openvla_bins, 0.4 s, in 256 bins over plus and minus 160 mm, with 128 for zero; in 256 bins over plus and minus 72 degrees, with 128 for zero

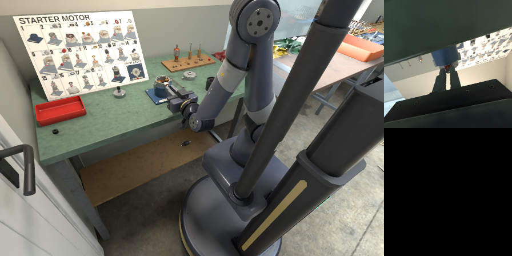R -89 -159 791, -55 -61 56, -83 33 -46, 12. Base. Camera 1353, 9 -72 -69

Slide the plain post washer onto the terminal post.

126 127 130 128 128 128 18 128 128 128
